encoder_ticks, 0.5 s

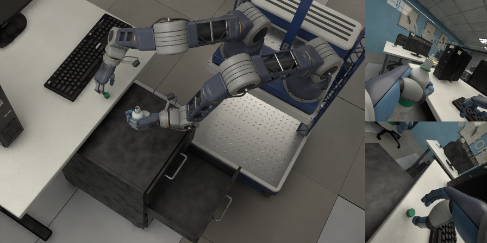R joints 20 64 -48 108 112 62 -129, 566 -508 786, 0 0 -100, 99 -11 0, 36, tips 13 15 105, 20 64 105, 5 64 105, -9 34 55. L joints -30 65 12 102 -20 -67 72, 642 -349 856, -6 -97 -23, -99 8 -9, 0, tips 13 -36 101, 16 -44 102, 3 -38 101, -10 -39 99. Torso joints 518. Camera 1246 120 2233, -44 -19 -88, -52 85 8
2279,2776,1507,3276,3327,2754,575,36,13,15,105,20,64,105,5,64,105,-9,34,55,1702,2791,2184,3209,1817,1291,2865,0,13,-36,101,16,-44,102,3,-38,101,-10,-39,99,518

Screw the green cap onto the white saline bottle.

2285,2786,1511,3268,3331,2756,565,36,13,14,104,20,64,105,5,64,105,-9,34,55,1702,2791,2183,3209,1816,1291,2865,0,12,-52,94,16,-33,98,4,-37,100,-9,-37,98,518
